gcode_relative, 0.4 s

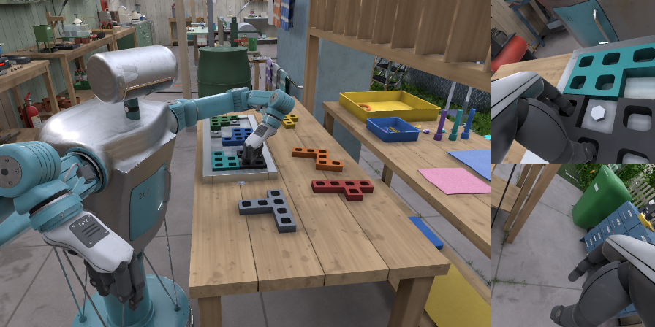R 417 -460 991, 0 0 -100, 99 -17 0, 25, tips 15 19 124, 15 75 126, 6 43 74. L 426 237 883, -14 9 -99, 37 93 4, 27, tips 15 -18 125, 15 -76 125, 7 -43 71. Base. Camera 700 -745 1380, -26 86 -44, 96 29 -1

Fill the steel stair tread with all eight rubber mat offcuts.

T1 G91 G1 X0.0 Y0.0 Z0.0 A0.0 B0.0 C0.0 S25.5
T2 G91 G1 X4.8 Y3.1 Z39.6 A0.1 B-0.5 C1.5 S26.6
T2 M100 (thumb) -0.2 -1.7 0.0
T2 M100 (index) 0.0 1.7 0.0
T2 M100 (middle) 0.0 -0.2 1.1
